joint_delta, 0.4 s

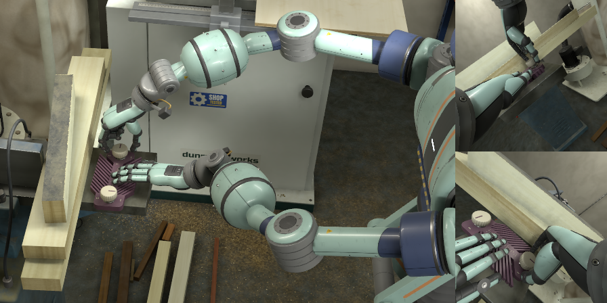R joints 85 30 -101 54 -99 40 -159, 759 -241 895, 1 0 -100, 98 18 1, 29, tips 15 16 124, 15 77 125, 6 43 74, -10 40 66. L joints 67 -9 -93 54 14 -55 81, 665 -161 826, 30 -5 -95, -94 16 -31, 30, tips 55 -104 75, 27 -144 96, 4 -154 101, -18 -144 97. Torso joints 411. Camera 478 1079 2108, 1 -74 -67, -100 -7 6

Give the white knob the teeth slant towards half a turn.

R495492502485506498491490t500506500i500491500m500500500r500500500 L497489505469549510462485i499501502m500527521r500503504
